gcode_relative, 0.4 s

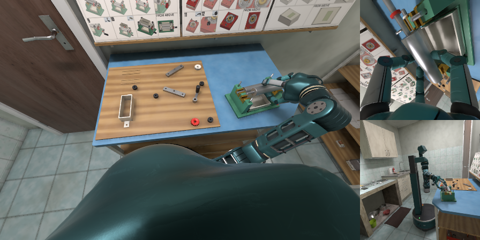R 322 -488 132, 77 -4 -64, -27 88 -38, 34, tips 0 -21 150, 30 17 153, -18 10 149. Base. Camera 91 -23 534, 45 -16 -88, -34 -94 0

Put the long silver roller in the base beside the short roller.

G91 G1 X0.0 Y-0.6 Z-3.9 A0.0 B0.0 C0.0 S19.5
